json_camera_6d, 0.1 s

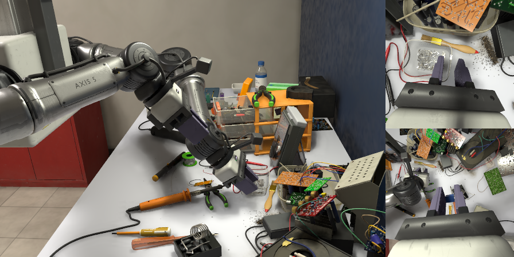R 9 6 717, 67 67 32, 5 39 -92, 21. L 150 144 957, 69 65 31, -19 58 -79, 26. Base. Camera 1322, -7 -92 -39
{"right": {"position": [0.009, 0.006, 0.717], "rotation": [0.741, -0.632, -0.226, 0.049, 0.386, -0.921], "gripper": 0.021}, "left": {"position": [0.150, 0.144, 0.957], "rotation": [0.697, -0.488, -0.526, -0.192, 0.580, -0.792], "gripper": 0.026}, "base": [0.000, 0.000, 0.000]}

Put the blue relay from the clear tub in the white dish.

{"right": {"position": [0.009, 0.006, 0.717], "rotation": [0.741, -0.632, -0.226, 0.049, 0.387, -0.921], "gripper": 0.016}, "left": {"position": [0.157, 0.152, 0.960], "rotation": [0.695, -0.489, -0.527, -0.193, 0.579, -0.792], "gripper": 0.026}, "base": [0.000, 0.000, 0.000]}
